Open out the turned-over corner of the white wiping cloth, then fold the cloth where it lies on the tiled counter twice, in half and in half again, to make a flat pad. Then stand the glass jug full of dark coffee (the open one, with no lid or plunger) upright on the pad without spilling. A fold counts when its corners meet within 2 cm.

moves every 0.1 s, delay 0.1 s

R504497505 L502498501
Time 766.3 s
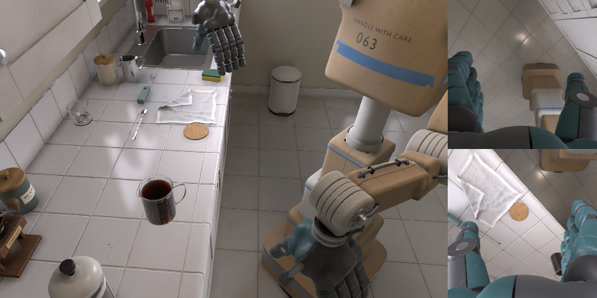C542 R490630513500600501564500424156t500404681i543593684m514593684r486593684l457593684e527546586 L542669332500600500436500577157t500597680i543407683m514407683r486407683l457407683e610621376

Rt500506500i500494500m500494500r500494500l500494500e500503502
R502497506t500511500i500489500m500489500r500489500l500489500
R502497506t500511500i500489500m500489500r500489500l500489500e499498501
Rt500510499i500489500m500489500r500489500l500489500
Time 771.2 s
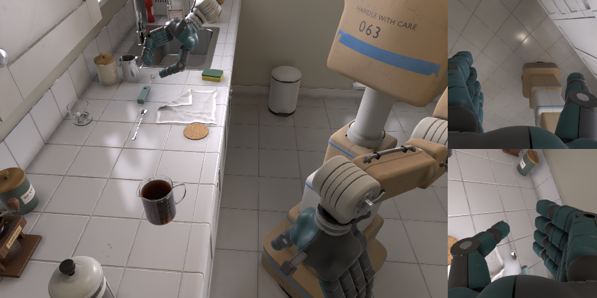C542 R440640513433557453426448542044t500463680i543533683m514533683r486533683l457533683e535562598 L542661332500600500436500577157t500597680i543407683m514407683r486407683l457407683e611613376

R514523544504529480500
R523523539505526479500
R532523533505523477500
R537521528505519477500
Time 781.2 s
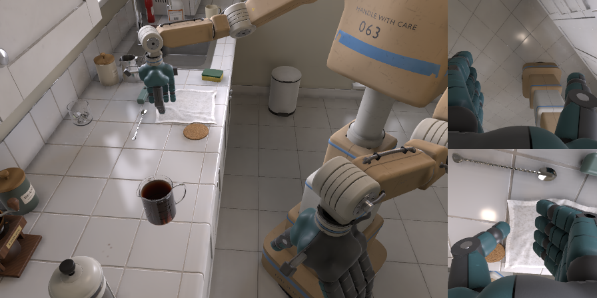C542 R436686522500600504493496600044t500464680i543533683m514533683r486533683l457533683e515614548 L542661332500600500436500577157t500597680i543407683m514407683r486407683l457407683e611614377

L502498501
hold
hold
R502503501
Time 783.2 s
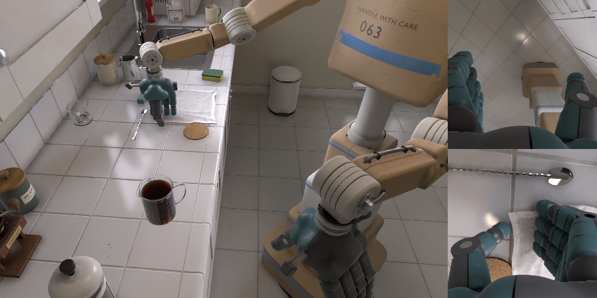C542 R434700520500600502500498600042t500465680i543533683m514533683r486533683l457533683e513616539 L542661332500600500436500577157t500597680i543407683m514407683r486407683l457407683e610613377

R503500505t500504500i500496500m500496500r500496500l500496500
R504500505t500504500i500496500m500496500r500496500l500496500
R504500506t500504500i500496500m500496500r500496500l500496500
R504500506t500504500i500496500m500496500r500496500l500496500
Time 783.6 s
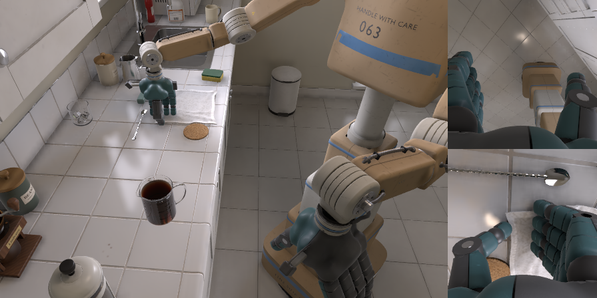C542 R434700521500600503500497600034t500468680i543528683m514528683r486528683l457528683e514616540 L541661332500600500436500577157t500597680i543407683m514407683r486407683l457407683e610613377

R504500505t500504500i500496500m500496500r500496500l500496500
R504500505i500496501m500496501r500496501l500496501
R504500505t500504501i500496501m500496501r500496501l500496501
R504500505i500496500m500496500r500496500l500496500
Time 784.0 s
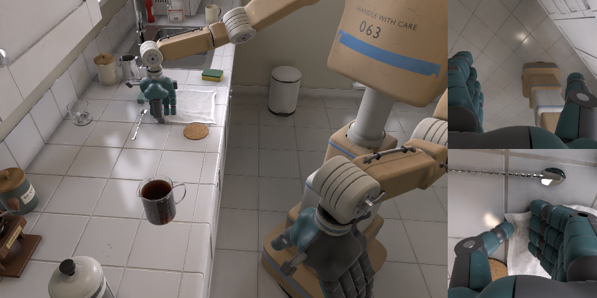C542 R434700523500600503500497600026t500471680i543523683m514523683r486523683l457523683e514616541 L542661332500600500436500577157t500597680i543407683m514407683r486407683l457407683e611613377

R504500505t500504500i500495500m500495500r500495500l500495500
R504501505t500505500i500495500m500495500r500495500l500495500
R504501505t500505500i500495500m500495500r500495500l500495500
Rt500505500i500495500m500495500r500495500l500495500
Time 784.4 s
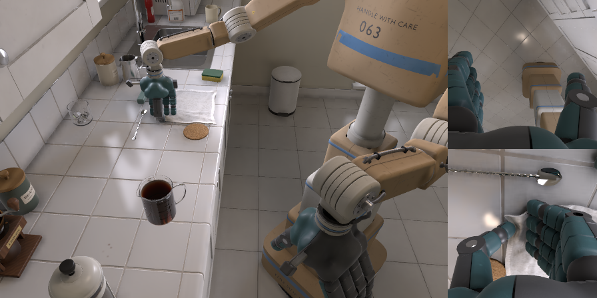C542 R434699524500600503500497600017t500474680i543517683m514517683r486517683l457517683e514616542 L542661332500600500436500577157t500597680i543407683m514407683r486407683l457407683e611613377

R504500503t500505500i500495500m500495500r500495500l500495500
Rt500505500i500495500m500495500r500495500l500495500
R504499502t500505500i500495500m500495500r500495500l500495500
R504496503t500505500i500495500m500495500r500495500l500495500
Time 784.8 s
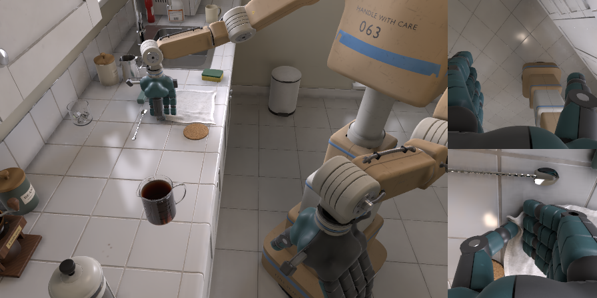C542 R434699525500600503500497600007t500479680i543511683m514511683r486511683l457511683e514616542 L542661332500600500436500577157t500597680i543407683m514407683r486407683l457407683e611613377

R503492504t500505500i500496500m500496500r500496500l500496500
R503485508t500505500i500495500m500495500r500495500l500495500
R503477512t500501500i500495500m500495500r500498500l500495500
R502472515499500500500t500511496i500496498m500496498r500496498l500496498
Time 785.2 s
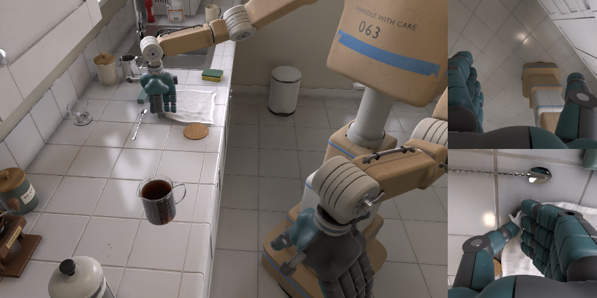C542 R434696528500600504500496600002t500480681i543508684m514508684r486508684l457508684e515615545 L541661332500600500436500577157t500597680i543407683m514407683r486407683l457407683e611613377

R502470516t500521491i500492496m500492496r500492496l500492496
R501470517499500500500t500528487i500489495m500489495r500489495l500489495
R501472518t500527487
R502477520499500500500
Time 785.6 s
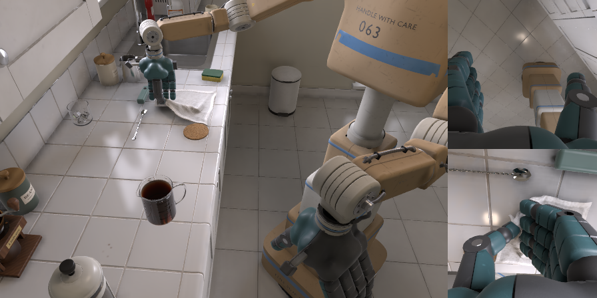C542 R434684535500600503500497600000t500482681i543506683m514506683r486506683l457506683e515611555 L542661332500600500436500577157t500597680i543407683m514407683r486407683l457407683e611613376

R502484522498500500500
R502493525
R502501526499500500500
R502506522
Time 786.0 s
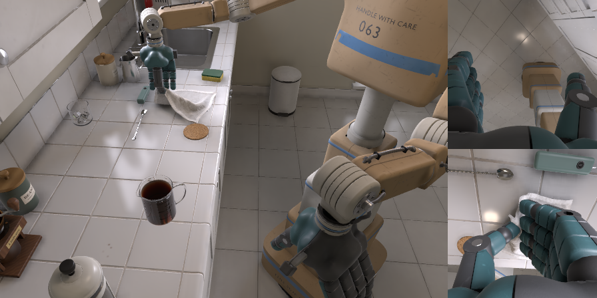C542 R434679545500600501500499600000t500482681i543506683m514506683r486506683l457505683e516606562 L542661332500600500436500577157t500597680i543407683m514407683r486407683l457407683e611613376

R502507516
R503506510
R503503505
R502500502
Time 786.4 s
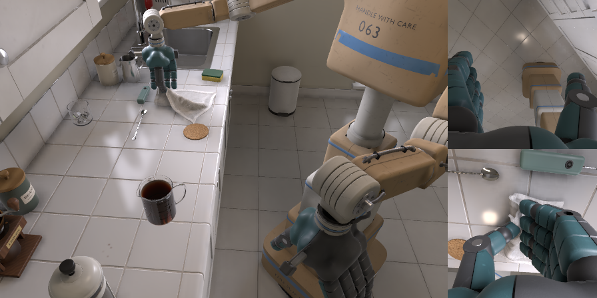C542 R434683551500600500500500600000t500482681i543506683m514506683r486506683l457505683e516606564 L541661332500600500436500577157t500597680i543407683m514407683r486407683l457407683e611613376

hold
R503498500
hold
hold
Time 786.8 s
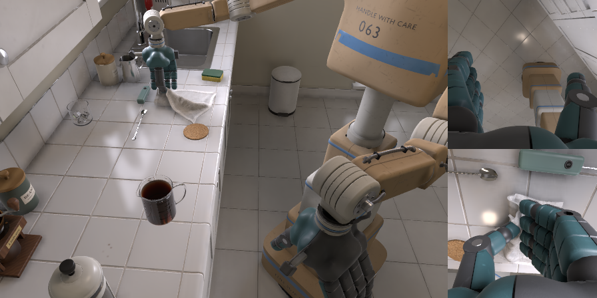C542 R434684552500600500500500600000t500482681i543506683m514506683r486506683l457505683e516606564 L542661332500600500436500577157t500597680i543407683m514407683r486407683l457407683e611613376

R502497500
hold
R502499502
R502502504
R501505507
R501508509
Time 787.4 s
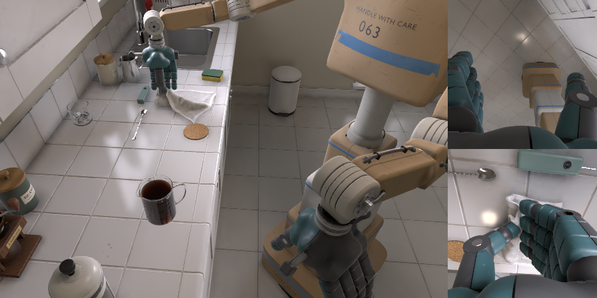C542 R434685553500600500500500600000t500482681i543506683m514506683r486506683l457505683e516606563 L542661332500600500436500577157t500597680i543407683m514407683r486407683l457407683e611613376

R500510511
R500511512
R501511511
R502509510
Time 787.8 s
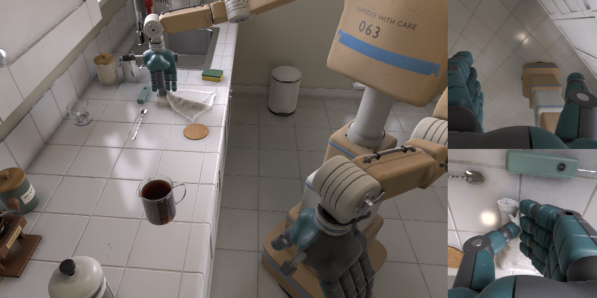C542 R432690557500600500500500600000t500482681i543506683m514506683r486506683l457505683e515606560 L542661332500600500436500577157t500597680i543407683m514407683r486407683l457407683e611613376

R501505507
R502502505t500525488l500491496
R503499503500500501500t500516492i500499498m500499498r500499498l500499498
R504498503t500497498i500513500m500513500r500513500l500513500
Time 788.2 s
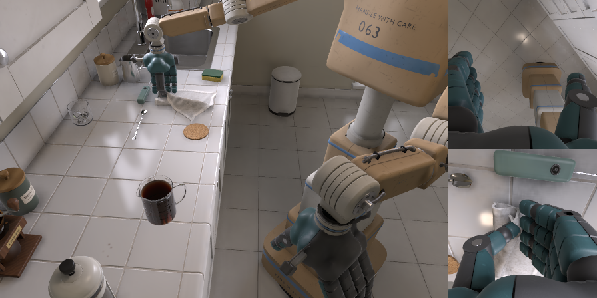C542 R431694561500600500500500600000t500482681i543505683m514506683r486506683l457505683e513606557 L542661332500600500436500577157t500597680i543407683m514407683r486407683l457407683e611613376

R504496503t500484500i500519500m500519500r500519500l500519500
R504495502500500500500t500480500i500524500m500525500r500525500l500524500
R504493502i500516500m500517500r500518500l500516500
R504490503t500490500i500510500m500511500l500510500
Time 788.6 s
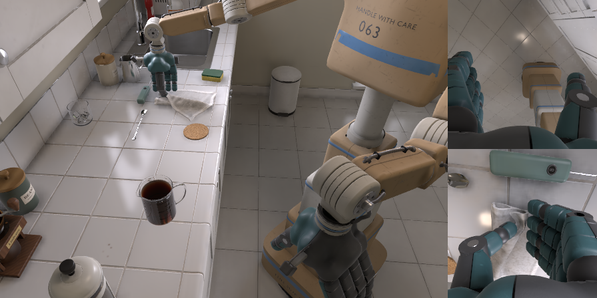C542 R431694562500600500499500600024t500473680i543523683m514523683r486523683l457523683e512605557 L542661332500600500436500577157t500597680i543407683m514407683r486407683l457407683e611613376

R504485505i500504500m500504500l500504500
R506482507
R510482499
R516484489501501501500
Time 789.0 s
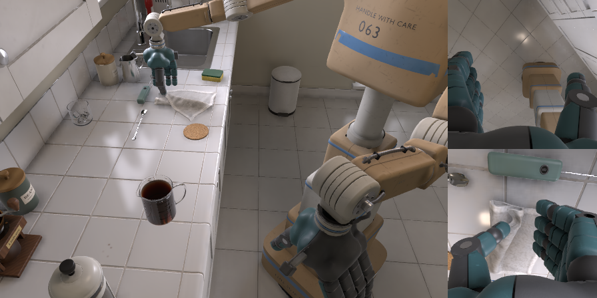C542 R432690564500600500499500600043t500464680i543533683m514533683r486533683l457533683e514604561 L541661332500600500436500577157t500597680i543407683m514407683r486407683l457407683e611613376

R524489473501502500500
R530494461501503500500
R534497453501503500500
R535498450
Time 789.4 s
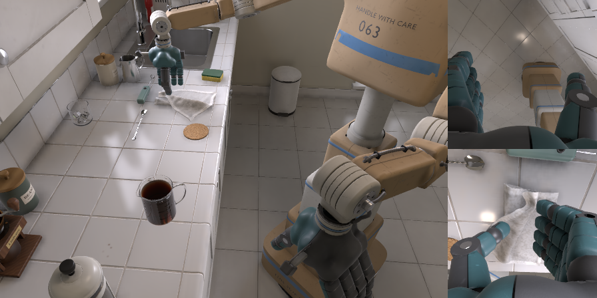C542 R443685551499600503503497600044t500463680i543533683m514533683r486533683l457533683e524609573 L542661332500600500436500577157t500597680i543407683m514407683r486407683l457407683e611613376

R532498453500502499500
R528499459500503499500
R521499470500502499500
R513498482
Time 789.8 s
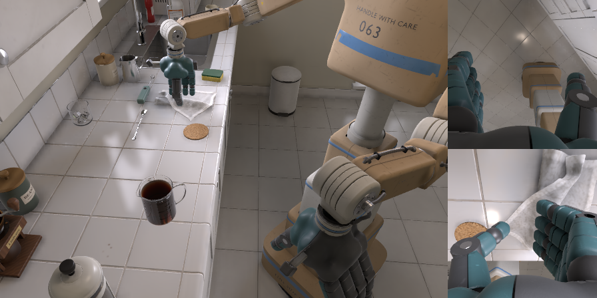C542 R454685533499600504506496600044t500463680i543533683m514533683r486533683l457533683e528614572 L542661332500600500436500577157t500597680i543407683m514407683r486407683l457407683e610613376

R507498492
hold
hold
hold
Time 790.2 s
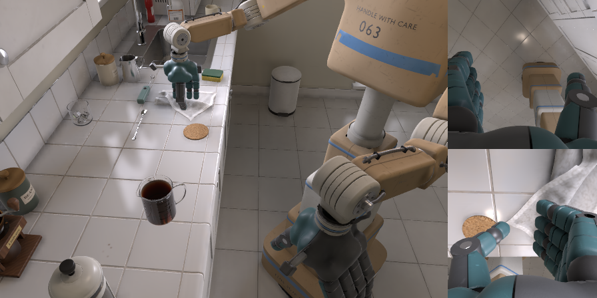C542 R458685528500600504506496600044t500463680i543533683m514533683r486533683l457533683e529616571 L542661332500600500436500577157t500597680i543407683m514407683r486407683l457407683e611613376

hold
hold
R504502497
R507508493
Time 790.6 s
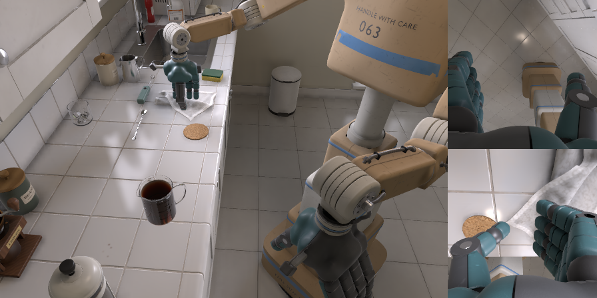C542 R458686528500600504506496600044t500463680i543533683m514533683r486533683l457533683e529616571 L542661332500600500436500577157t500597680i543407683m514407683r486407683l457407683e611613376

R510515490
R512519488
R512520489
R509517492500499500500
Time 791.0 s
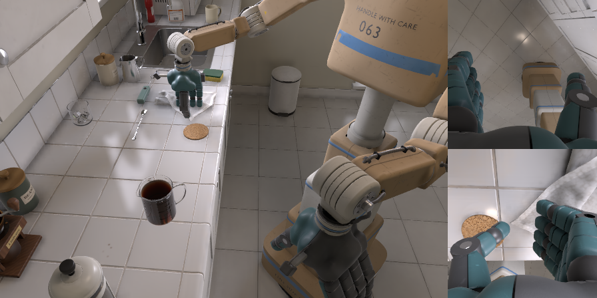C542 R462695523500600503506497600044t500463680i543533683m514533683r486533683l457533683e532624566 L542661332500600500436500577157t500597680i543407683m514407683r486407683l457407683e611613376

R505513496
R502510499
R502506501
R502507502
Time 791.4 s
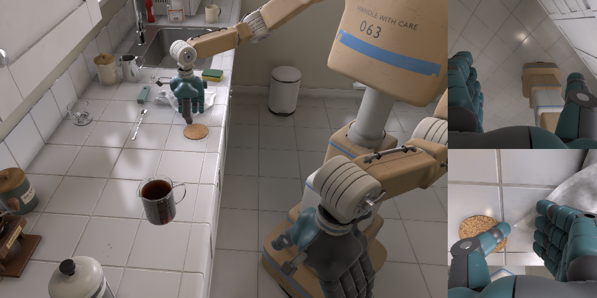C542 R463698521500600502505498600042t500465679i543533683m514533683r486533683l457533683e533626564 L542661332500600500436500577157t500597680i543407683m514407683r486407683l457407683e610613377

hold
R502507503t500497502
Rt500496502
hold
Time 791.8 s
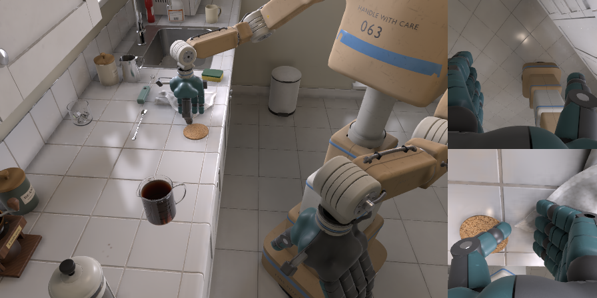C542 R463699521501600501505499600041t500466679i543533683m514533683r486533683l457533683e533626564 L542661332500600500436500577157t500597680i543407683m514407683r486407683l457407683e610613377

R502506504t500499502i500498500m500498500r500498500l500498500
R502503505t500502501i500495500m500495500r500495500l500495500
R502501506
R502496503t500504500i500496500m500496500r500496500l500496500
R503496503t500504500i500496500m500496500r500496500l500496500
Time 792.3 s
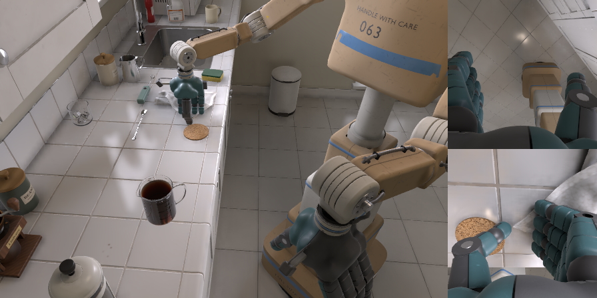C542 R463699523501600503505497600037t500467680i543530683m514530683r486530683l457530683e534626564 L541661332500600500436500577157t500597680i543407683m514407683r486407683l457407683e610613377

R503497503t500504500i500496500m500496500r500496500l500496500
R502497503t500504500i500496500m500496500r500496500l500496500
R502497503t500504500i500496500m500496500r500496500l500496500
R501498503t500504500i500496500m500496500r500496500l500496500
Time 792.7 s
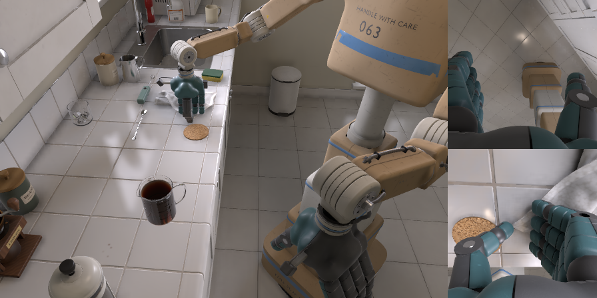C542 R463699524501600503505497600029t500471680i543525683m514525683r486525683l457525683e534626565 L542661332500600500436500577157t500597680i543407683m514407683r486407683l457407683e611613376

R501498503t500504500i500496500m500496500r500496500l500496500
R502498503t500504500i500496500m500496500r500496500l500496500
R502498503t500504500i500496500m500496500r500496500l500496500
R502498503i500496500m500496500r500496500l500496500
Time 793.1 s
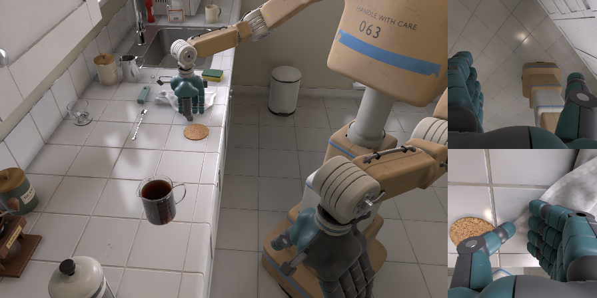C542 R463699525501600503505497600020t500474680i543520683m514520683r486520683l457520683e534625566 L542661332500600500436500577157t500597680i543407683m514407683r486407683l457407683e610613376

R502498503t500504500i500496500m500496500r500496500l500496500
R501498503i500496500m500496500r500496500l500496500
R501498503t500504500i500496500m500496500r500496500l500496500
R502498503i500496500m500496500r500496500l500496500
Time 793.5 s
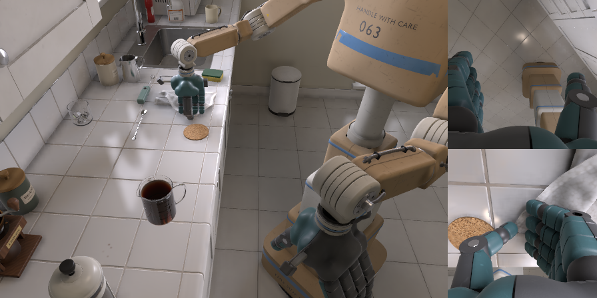C542 R463699526501600503505497600012t500478680i543516683m514516683r486516683l457516683e534625567 L542661332500600500436500577157t500597680i543407683m514407683r486407683l457407683e611613376

R502497502t500504500i500496500m500496500r500496500l500496500
R502496501i500496500m500496500r500496500l500496500
R503493502t500504500i500496500m500496500r500496500l500496500
R504490505500501500500i500496500m500496500r500496500l500496500
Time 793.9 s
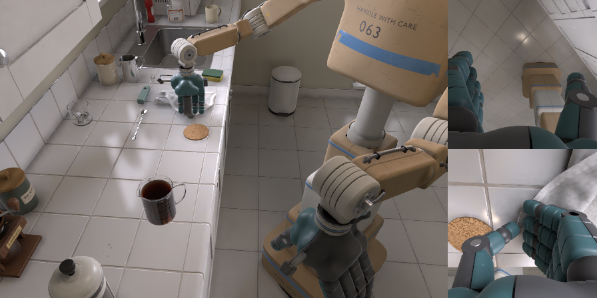C542 R463699527501600503505497600004t500481680i543511683m514511683r486511683l457511683e534624568 L542661332500600500436500577157t500597680i543407683m514407683r486407683l457407683e610613376

R505484509500502501500t500504500i500496500m500496500r500496500l500496500
R506477513500502501500i500496500m500496500r500496500l500496500
R507473516499502500500t500504500i500496500m500496500r500496500l500496500
R507472517499503500500t500504500
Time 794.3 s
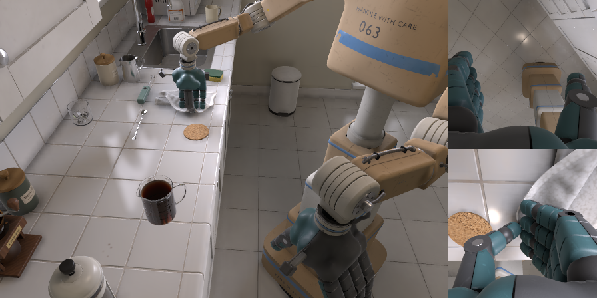C542 R465693531500600504507496600000t500485680i543507683m514507683r486507683l457507683e535619575 L541661332500600500436500577157t500597680i543407683m514407683r486407683l457407683e610613376

R508472518499503500500i500498500m500498500r500498500l500498500
R509473520499503499500t500504500
R509478523499504500500t500505500
R509484524499504500500t500505500
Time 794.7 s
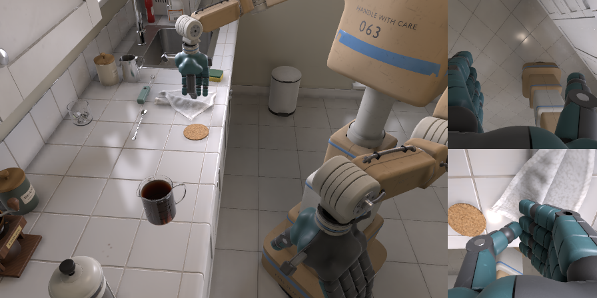C542 R468681539500600502512498599000t500486680i543505684m514505684r486505684l457505684e535605587 L542661332500600500436500577157t500597680i543407683m514407683r486407683l457407683e610613376

R511493526499504500500t500506500
R512501526499504500500t500501499i500502500m500502500r500502500l500502500
R510506523499504500500t500501499
R508507518t500501499
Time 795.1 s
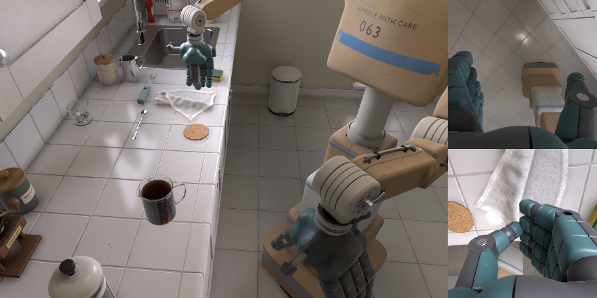C542 R472679550500600501518499598000t500488682i543506684m514506684r486506684l457506684e538590596 L542661332500600500436500577157t500597680i543407683m514407683r486407683l457407683e610613376

R506506512500501500500t500502499
R505504507500501500500
R504502503
R502499501t500502499
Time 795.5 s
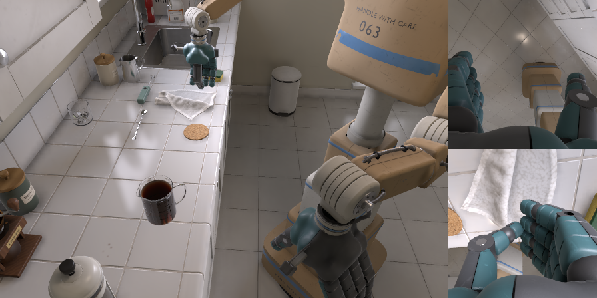C542 R474683555500600500521500598000t500488681i543507684m514507684r486507684l457507684e540588599 L542661332500600500436500577157t500597680i543407683m514407683r486407683l457407683e610613376

hold
hold
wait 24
R501498498t500500499i500502500m500502500r500502500l500502500
R500499493500499500500t500491500i500510500m500508499r500508499l500510500
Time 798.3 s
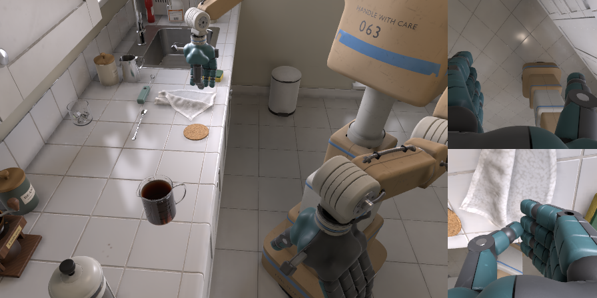C542 R474683555500600500521500598000t500488681i543507684m514507684r486507684l457507684e540588599 L542661332500600500436500577157t500597680i543407683m514407683r486407683l457407683e610613376

R498499487501498500500t500483500i500513499m500515500r500515500l500513499
R496500482501497500500t500479500i500518499m500520499r500520499l500518499
R494501476501496500500t500483500i500515500m500515500r500515500l500515500
R493502473501495500500i500511500m500511500r500511500l500511500
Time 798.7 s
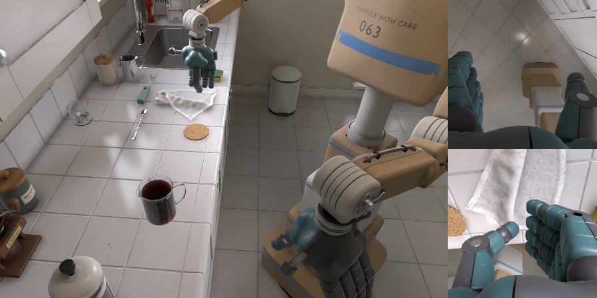C542 R472683550500600501518499598017t500477681i543520683m514520683r486520683l457520683e539595595 L542661332500600500436500577157t500597680i543407683m514407683r486407683l457407683e610613376

R492502470501495500500
R491502469501495500500
R491501469501495500500
R492501470501495501500
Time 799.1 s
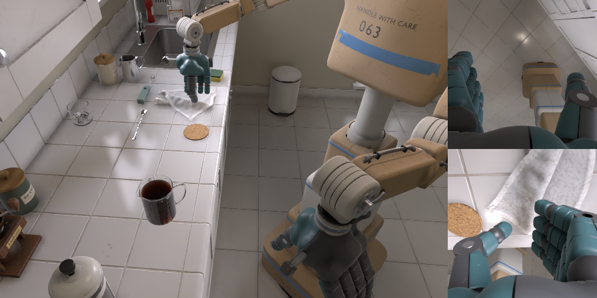C542 R468685537501600502511498599038t500467680i543531684m514531684r486531684l457531684e535609584 L542661332500600500436500577157t500597680i543407683m514407683r486407683l457407683e610613376

R494501475500495501500
R496500480500496500500
R497500486
R499500491500499501500
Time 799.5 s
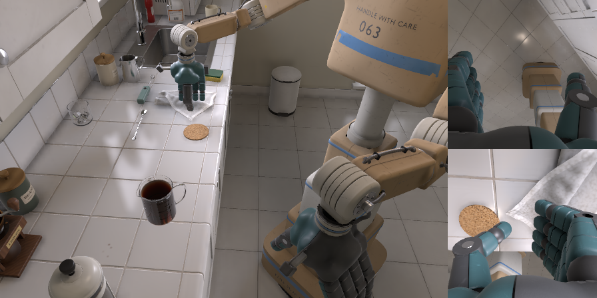C542 R464686526501600503503497600039t500466680i543531684m514531684r486531684l457531684e532618573 L542661332500600500436500577157t500597680i543407683m514407683r486407683l457407683e611613376

R500498497500499501500
hold
hold
R502498500
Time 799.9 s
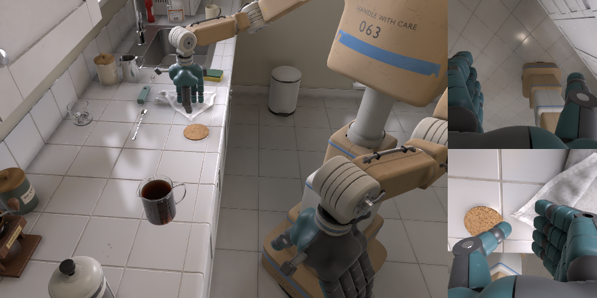C542 R463687524500600503502497600039t500466680i543531684m514531684r486531684l457531684e531619570 L542661332500600500436500577157t500597680i543407683m514407683r486407683l457407683e611613377

R502499500
R502505500500499500500
R502512500
R501519500500498500500
R501523499500497500500
